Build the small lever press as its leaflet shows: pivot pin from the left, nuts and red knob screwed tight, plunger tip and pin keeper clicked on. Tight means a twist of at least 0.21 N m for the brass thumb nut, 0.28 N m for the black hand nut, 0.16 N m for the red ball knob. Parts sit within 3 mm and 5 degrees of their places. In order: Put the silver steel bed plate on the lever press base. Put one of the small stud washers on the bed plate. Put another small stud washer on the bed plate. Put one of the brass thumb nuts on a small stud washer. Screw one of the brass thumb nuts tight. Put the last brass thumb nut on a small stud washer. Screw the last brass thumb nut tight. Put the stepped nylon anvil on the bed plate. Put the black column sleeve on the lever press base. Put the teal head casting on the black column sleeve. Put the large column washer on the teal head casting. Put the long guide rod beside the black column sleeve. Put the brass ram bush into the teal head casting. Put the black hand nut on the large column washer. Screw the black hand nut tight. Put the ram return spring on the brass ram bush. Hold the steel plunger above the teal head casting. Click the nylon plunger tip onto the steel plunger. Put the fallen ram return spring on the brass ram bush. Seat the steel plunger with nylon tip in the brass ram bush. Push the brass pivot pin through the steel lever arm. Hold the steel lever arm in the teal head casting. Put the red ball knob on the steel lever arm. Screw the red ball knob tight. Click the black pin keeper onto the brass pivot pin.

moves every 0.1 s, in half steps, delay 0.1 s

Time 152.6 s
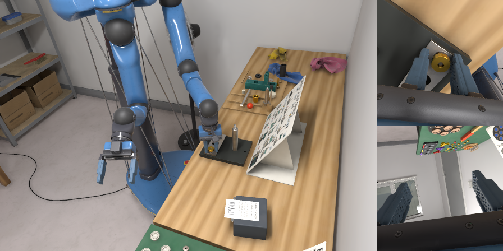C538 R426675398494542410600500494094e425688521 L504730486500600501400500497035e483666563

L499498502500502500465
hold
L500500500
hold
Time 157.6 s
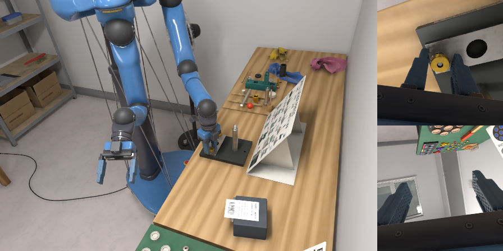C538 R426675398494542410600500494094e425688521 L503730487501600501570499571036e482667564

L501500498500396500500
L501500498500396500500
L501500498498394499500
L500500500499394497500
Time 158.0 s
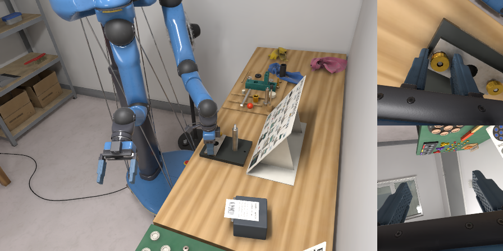C538 R426675398494542410600500494094e425688521 L503730487500600501497499600036e483666563

L500500500498394499500
L501500498498394499500
L503500499500394500500
L501500498498394499500
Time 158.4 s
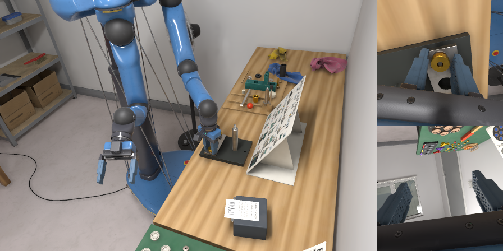C538 R426675398494542410600500494094e425688521 L503730486500600501425499567036e483666563

L500500500498394499500
L500498500498404499500
L502498501500444500500
L500500500500482500500
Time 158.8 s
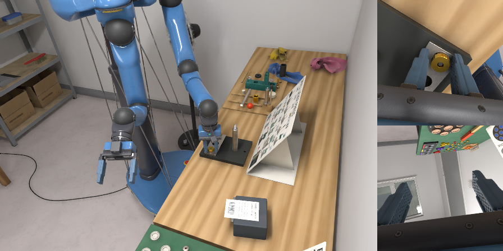C538 R426675398494542410600500494094e425688521 L503730486500600500400500500036e483666563

hold
hold
L500500500500502500465
hold
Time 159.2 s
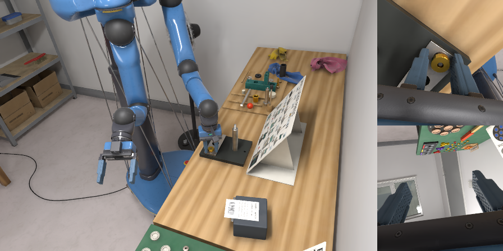C538 R426675398494542410600500494094e425688521 L503730486500600500400500497036e483666563

hold
hold
hold
hold
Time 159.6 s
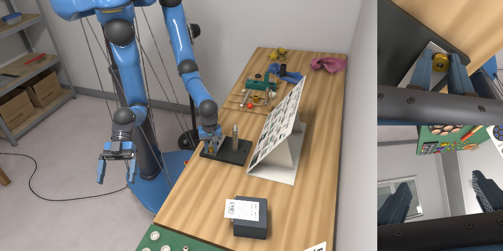C538 R426675398494542410600500494094e425688521 L503730486500600501400500497027e483666563

L502498501500510500500
L502498501500548500500
L500498500501588498500
L500498500500604500500
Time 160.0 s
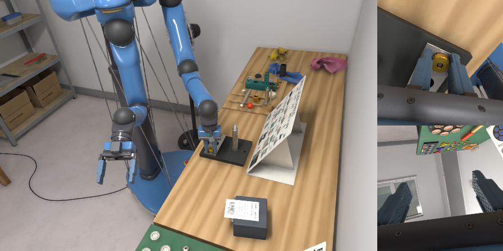C538 R426675398494542410600500494094e425688521 L503730486500600501402500522027e483666563

L500498500500606500500
L500498500500606500500
L500498500500606500500
L500498500502606501500
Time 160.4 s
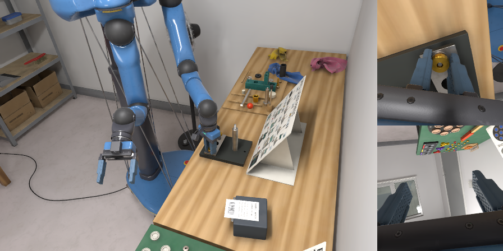C538 R426675398494542410600500494094e425688521 L503730486500600500449500586027e483667563

L501498498503606499500
L501500498503606499500
L501500498502606501500
L501500498502606501500
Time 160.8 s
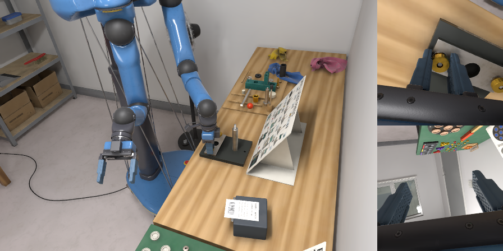C538 R426674398494542410600500494094e425688521 L503730487501600500528500596027e482667564

L501500498500606500500
L501500498500606500500
L501500498500606500500
L501500498501606498500
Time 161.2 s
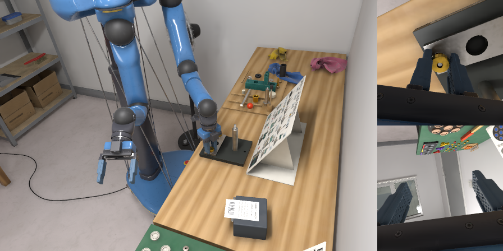C538 R426674398494542410600500494094e425688521 L503730487501600499589500546027e482667564

L499500497501606498500
L499500497503606499500
L498500499503606499500
L498500499500606500500
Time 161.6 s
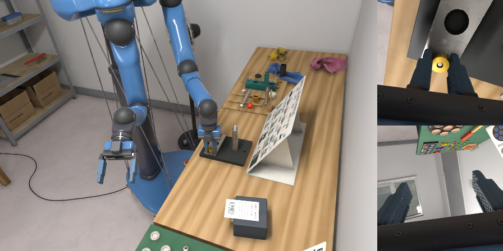C538 R426674398494542410600500494094e425688521 L503730487500600500595500467027e483667564

L498500499500606500500
L498500499500606500500
L498500499502596501500
L498500499502556501500
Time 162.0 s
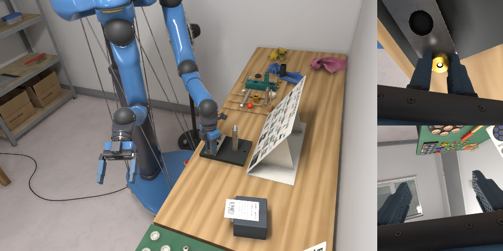C538 R426675398494542410600500494094e425688521 L504730487500600499542499409027e483668564

L497500501500518500500
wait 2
L497500501500500500510
L497500501500500500509
hold
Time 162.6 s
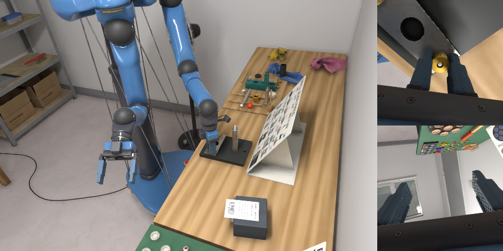C538 R426675398494542410600500494094e425688521 L504730487500600499527499404027e483667564

hold
L500498500
hold
L500498500500488500500
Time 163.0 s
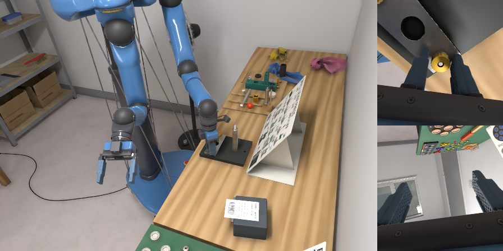C538 R426675398494542410600500494094e425688521 L503730487500600499527499404036e483667564

L500500500500450500500
L499500502500414500500
L499498502500398500500
L499498502500394500500
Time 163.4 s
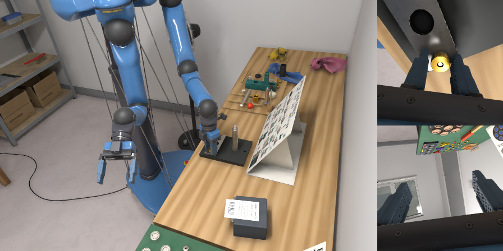C538 R426675398494542410600500494094e425688521 L503730487500600500559500419036e483667564

L497498501500394500500
L497498501500394500500
L497498501500394500500
L497498501501394498500
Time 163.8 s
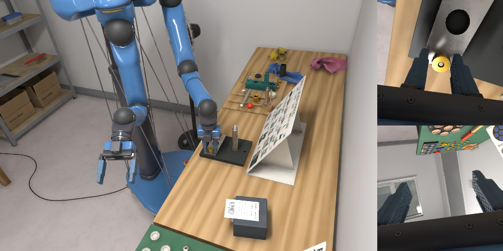C538 R426675398494542410600500494094e425688521 L503730487500600500599500488036e482667564

L500500500501394498500
L500500500500394500500
L500500500498394499500
L498500499499394497500
